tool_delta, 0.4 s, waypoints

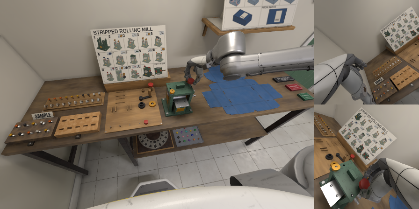R 173 401 476, 1 100 -1, -51 1 86, 25, tips 15 29 134, 26 72 135, 7 70 134, -11 46 61. L -569 154 219, 0 100 0, 16 0 -99, 104, tips 9 10 133, 25 -112 135, 6 -113 135, -11 -113 131. Base. Head -9 51. Camera 599, 0 78 62, 100 0 0

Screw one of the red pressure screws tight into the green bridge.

R501501499499501604485t501520493i498487496m500492497r500500500 L499500500500500500500 B500500500 E502499
